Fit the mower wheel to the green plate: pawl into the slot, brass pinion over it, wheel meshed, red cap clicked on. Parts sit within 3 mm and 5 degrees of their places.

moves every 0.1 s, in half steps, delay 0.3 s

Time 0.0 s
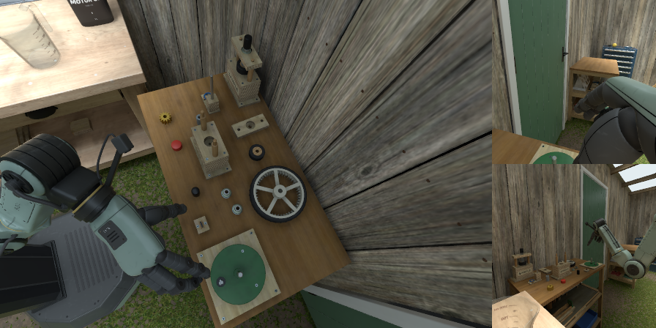C568 R488622258560580505538477410115t519487648i527625649m505626650r484626645e381647263

hold
Rm500498500
Ri497500500m500477498r500488501
Ri495500500m501448482r500451492
Ri493500499m502436455r502430465
Rm502455450r503442438
Rm502481465r503474446
Rm501496487r501495471
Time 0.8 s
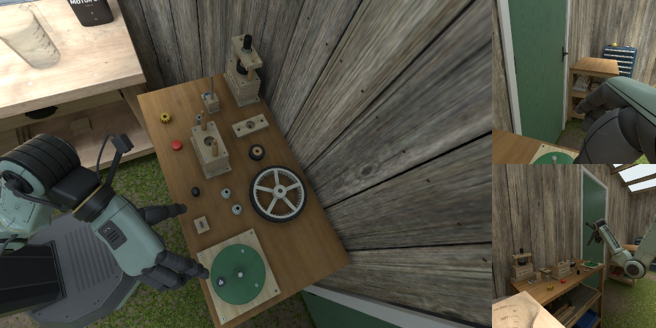C568 R488622258560580505538477410098t519487648i523624649m506584639r483590642e381647263

Rm500499493
Ri500501500m500500494
R500502500t500503501i500497500
R499506502500500504500t500507501i500493500
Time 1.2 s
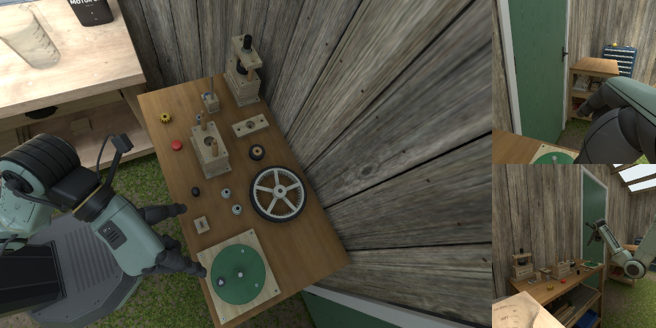C568 R488622258560580505538477410081t520487647i520621650m508553595r486548581e381647263

R500514504499500506500t500510501i500491500
R500520504500502509500t500511500i500491500
R497530505501502512500t500510500i500490500
R496536507500502513500t500510500i500490498
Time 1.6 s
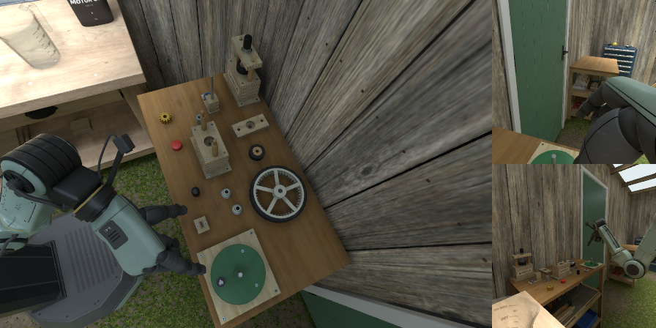C568 R488623258559581505538478410073t520492649i520615650m508553589r487548580e381647263

R495542511499504515500t500510500i500489492
R494548513500504518500t500510495i501490486
R492552512499504520500t501511488i502491484
R492552512499504520500t501510484i502492489
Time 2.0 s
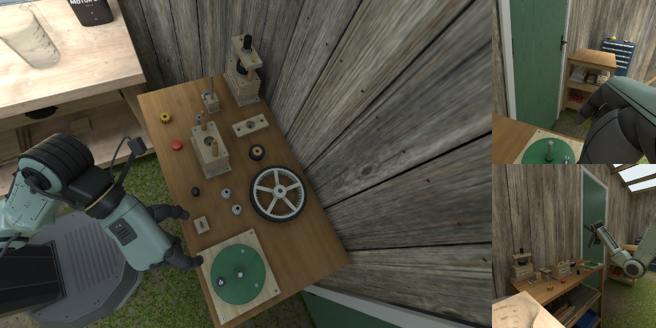C568 R487630259551586504538481410053t520506649i520601649m508553589r487548580e382647264

R492552512501504521500t501507486i501491495
R492552512501502521500t501507491i501491499
R491552513499502520500t501508496i501494500
R493550514499504520500t501510499
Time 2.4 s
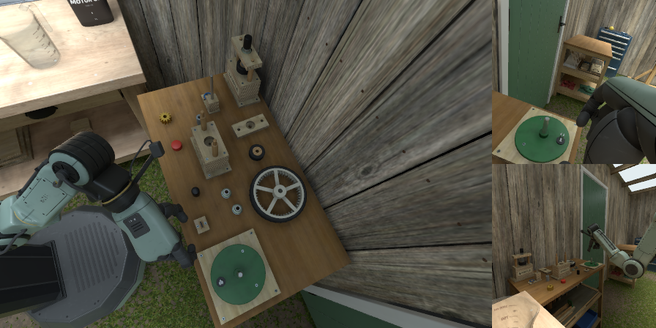C568 R485641262540592502538485409033t521519638i522589632m508553589r487548580e382646265

R497550514500504518500t500500501i501497498r500500499
R500552513502504519500t501506497i502490496m500500497r500500497
R501550512501504521500t500500499i499500500m500500501r500501500
R504546509499504520500t500503500i499503502m500500501r500500501
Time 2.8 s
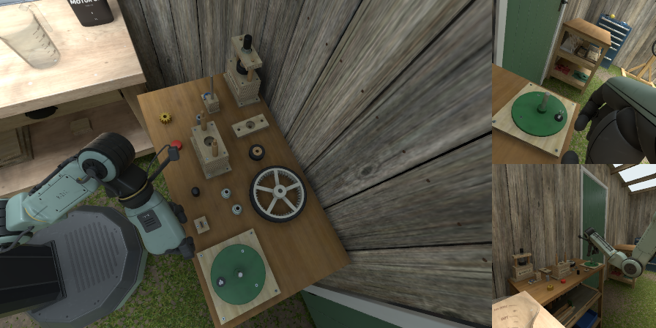C568 R483653265526597501537491408019t522528629i523581631m508553589r487548580e384646266

R506542510499504515500i499505502
R509536509500502513500t500501500
R510528507501502512500
R507520504500502509500
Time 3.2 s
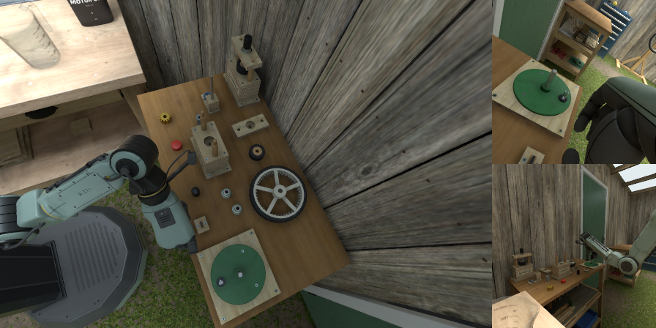C568 R483665267509600500535497406015t522532629i523579630m508553589r487548580e388644268

R505514503499502506500
R504508502
R502502501502500501500
hold
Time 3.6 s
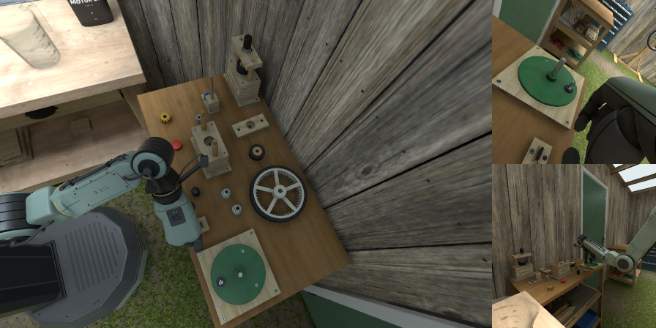C568 R484671269501600500533499406015t522532629i523580631m508553589r487548580e392642269

hold
R500502500
R504512504
R507522508
